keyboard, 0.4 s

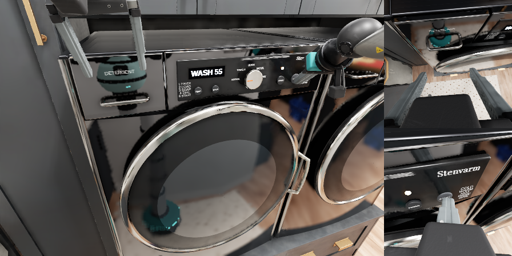R 321 169 600, 4 57 82, 100 1 -5, 0. L -132 75 356, -7 87 50, 96 -7 26, 80. Camera 1572, 0 49 87, 100 0 0

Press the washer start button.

R> d5 r5 s15 z40
